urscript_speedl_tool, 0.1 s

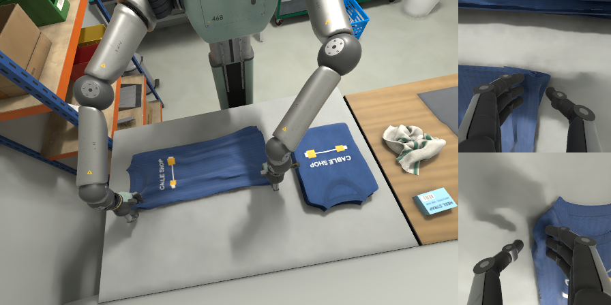R -489 869 165, -1 100 3, -17 -4 98, 37, tips 0 -28 145, 23 27 147, 0 27 146, -23 26 146. L 92 868 281, -2 100 10, 16 10 -98, 37, tips 0 28 145, 23 -27 147, 0 -27 147, -23 -26 146. Base. Camera 1709, -9 90 42, 99 10 0

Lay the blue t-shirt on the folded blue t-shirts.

speedl(in_tool([-0.007, -0.024, -0.057, 0.14, -0.03, 0.00]), a=5) # right
rq_move(180) # right
set_thumb([0.000, 0.000, 0.000]) # right
set_index([0.000, 0.000, 0.000]) # right
set_middle([0.000, 0.000, 0.000]) # right
set_ring([0.000, 0.000, 0.000]) # right
speedl(in_tool([-0.002, 0.029, -0.041, -0.13, 0.00, 0.00]), a=5) # left
rq_move(179) # left
set_thumb([0.000, 0.000, 0.000]) # left
set_index([0.000, 0.000, 0.000]) # left
set_middle([0.000, 0.000, 0.000]) # left
set_ring([0.000, 0.000, 0.000]) # left
set_base([0.000, 0.000, 0.00])
